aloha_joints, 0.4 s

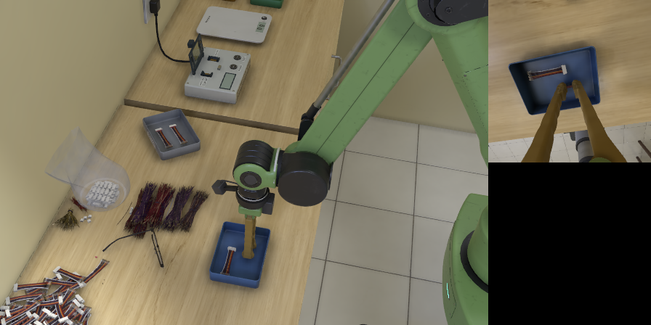R joints -2 32 158 0 89 1, 585 23 21, 0 0 -100, 3 -100 0, 12. Torso joints 189. Camera 427 957 1189, 14 -71 -69, -97 -22 3
[-0.041, 0.558, 2.750, 0.001, 1.556, 0.013, 0.12, 0.189]

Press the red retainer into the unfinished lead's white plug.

[-0.042, 0.550, 2.743, 0.001, 1.556, -0.013, 0.12, 0.189]
